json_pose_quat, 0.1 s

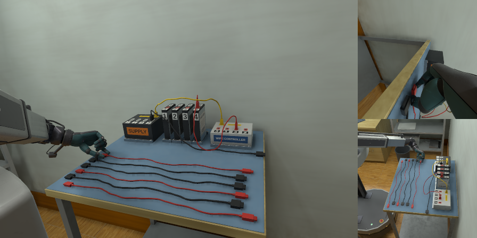R 613 249 10, 0 -80 -60, 100 0 0, 5, tips 13 31 122, 15 66 123, 6 36 87, -8 31 79, -18 32 71. Base. Camera 1 -329 386, 88 35 -31, 34 -94 -9
{"arm": {"position": [0.613, 0.249, 0.010], "rotation": [0.316, 0.632, 0.633, -0.315], "gripper": 0.005, "thumb": [0.013, 0.031, 0.122], "index": [0.015, 0.066, 0.123], "middle": [0.006, 0.036, 0.087], "ring": [-0.008, 0.031, 0.079], "little": [-0.018, 0.032, 0.071]}, "base": [0.000, 0.000, 0.000]}

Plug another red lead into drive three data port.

{"arm": {"position": [0.612, 0.248, 0.009], "rotation": [0.305, 0.638, 0.638, -0.303], "gripper": 0.000, "thumb": [0.015, 0.037, 0.122], "index": [0.016, 0.061, 0.122], "ring": [-0.008, 0.031, 0.078]}}
